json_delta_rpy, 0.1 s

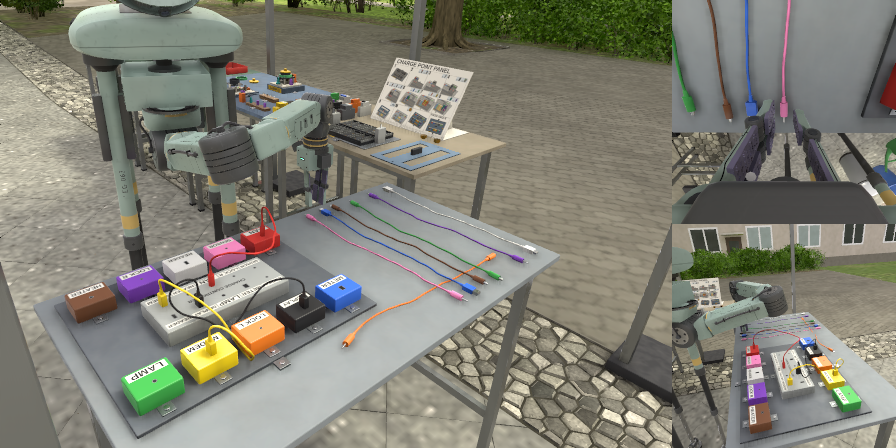R 318 335 72, -1 -1 -100, 35 -94 1, 24. Base. Camera 1465 -74 628, -82 34 -46, 37 93 3

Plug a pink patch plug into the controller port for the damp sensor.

{"arm": {"position": {"x": -0.2, "y": 0.0, "z": -1.8}}}
